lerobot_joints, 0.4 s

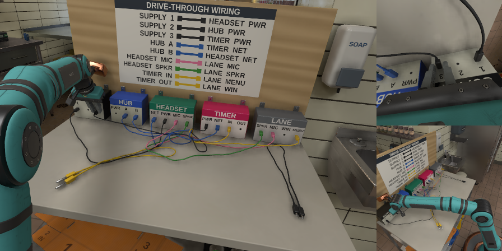R joints -4 19 78 -10 58 22, 946 21 59, 42 -12 -90, 27 96 0, 20. Base. Camera -27 -227 490, 88 -14 -46, -12 -99 6
{"j1.pos": -3.5, "j2.pos": 19.3, "j3.pos": 77.7, "j4.pos": -10.0, "j5.pos": 58.5, "j6.pos": 22.5, "grip.pos": 18, "forward.pos": 0.0, "left.pos": 0.0, "turn_left.pos": 0.0}

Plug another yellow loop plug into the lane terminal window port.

{"j1.pos": -3.7, "j2.pos": 18.8, "j3.pos": 78.0, "j4.pos": -10.0, "j5.pos": 58.7, "j6.pos": 22.6, "grip.pos": 21, "forward.pos": 0.0, "left.pos": 0.0, "turn_left.pos": 0.0}
